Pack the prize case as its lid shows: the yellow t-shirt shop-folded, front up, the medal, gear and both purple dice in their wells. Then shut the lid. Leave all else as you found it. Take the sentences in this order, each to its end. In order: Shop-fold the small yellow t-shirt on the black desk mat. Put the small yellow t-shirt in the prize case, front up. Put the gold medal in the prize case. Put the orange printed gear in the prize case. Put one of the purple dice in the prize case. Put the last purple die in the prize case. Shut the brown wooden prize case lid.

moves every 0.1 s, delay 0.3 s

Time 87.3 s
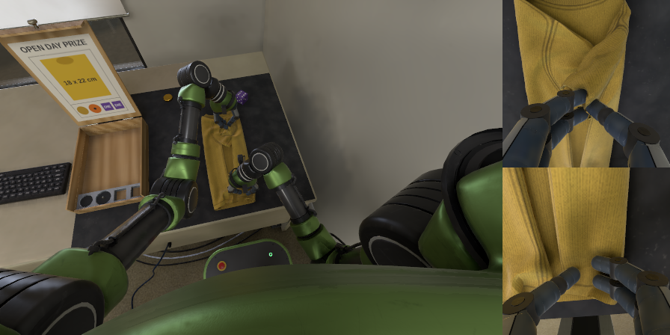C564 R493683315500600500598500521012t500485645i512514647m488514646e555654250 L475664376500600500599500513000t500508647i512496648m488496648e449633292 E488564

R508500500
R508500500
R507500501
R507500501
R507499501
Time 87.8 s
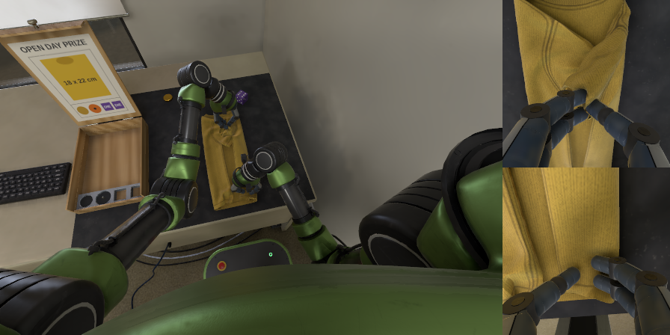C564 R496683316500600500598500521012t500485645i512514647m488514646e555653249 L475664376500600500599500513000t500508647i512496648m488496648e449633292 E488564

R507499501
R507499501
R506500501
R504500500
hold
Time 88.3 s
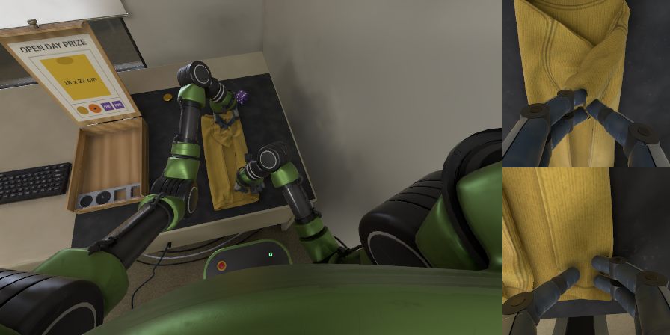C564 R498683316500600500598500521013t500485645i512514647m488515646e555653248 L475664376500600500599500513000t500508647i512496648m488496648e449633292 E488564

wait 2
R501500500 L499501499
Rt500499500i500501500 L499502498500501500500
R502500500 L498505497
R503500500 L497507496500502500500
R504500500501500500500 L496510495500503500500
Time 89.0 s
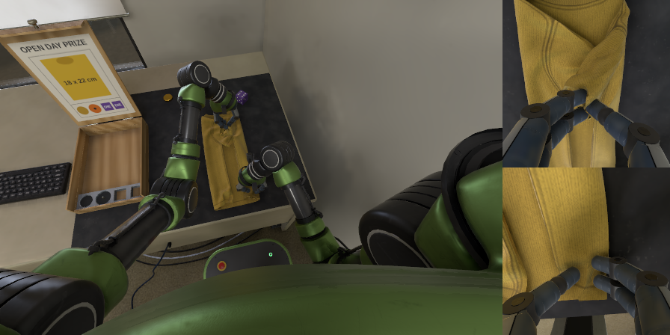C564 R500683317500600500598500521013t500485645i512514647m488515646e555653247 L475664376500600500599500513000t500508647i512496648m488496648e449633292 E488564

R504500500 L495512495500504500500
R503501500 L495513495500505500500
L495513495500505500500
Rt500501500 L495513495500505500500
L495513495500505499500
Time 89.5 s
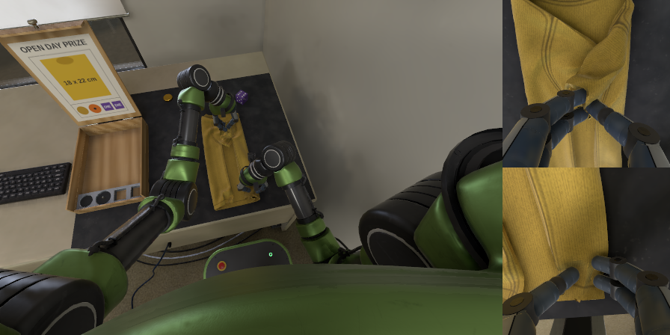C564 R501683317500600500598500521014t500484645i512514646m488515646e555653247 L474667375500600500600500510000t500508647i512496648m488496648e448634290 E488564

L495513495500505499500
L495514494500504500500
L495514494500504500500
L494514494500504500500
L495512495500504500500
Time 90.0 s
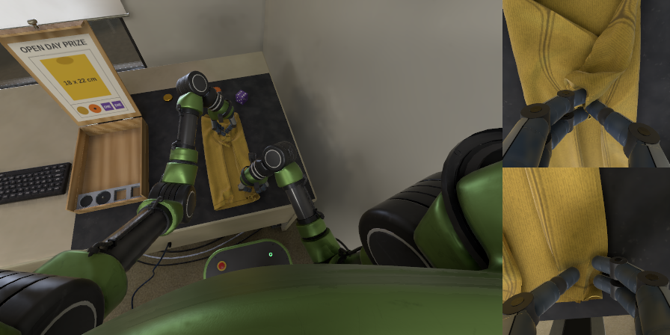C564 R501684317500600501598500521013t500484645i512515646m488515646e555653247 L472672373500600500600500503000t500508647i512496648m488496648e447635289 E488564

L495510496500504500500
L496508497
L497506497501502500500
hold
hold
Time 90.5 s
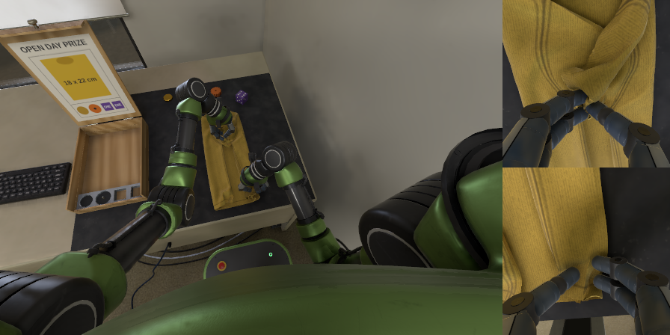C564 R501684317500600501598500521013t500484645i512515646m488515646e555653247 L470678372500600500600500497000t500508647i512496648m488496648e446637287 E488564

hold
L500500499
hold
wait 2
Lt500486493i500511495
Lt500494496i500503497m500504497
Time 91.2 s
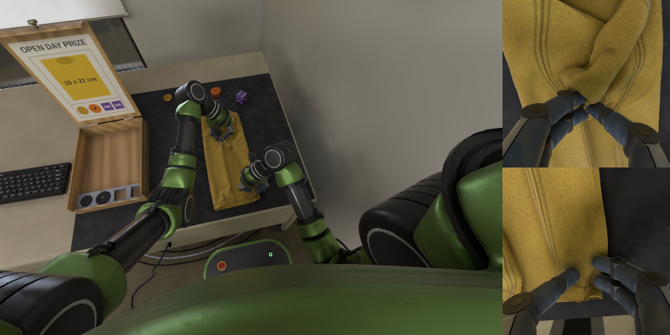C564 R501684317500600500598500521013t500484645i512515646m488515646e555653247 L470679371500600500600500496000t500508647i512496648m488496648e446637286 E488564

Lt500508499i500489499m500489499
Lt500518499i500479499m500480498
Lt500520500i500479500m500478499
hold
Lt500506500m500492500
Lt500501500
hold
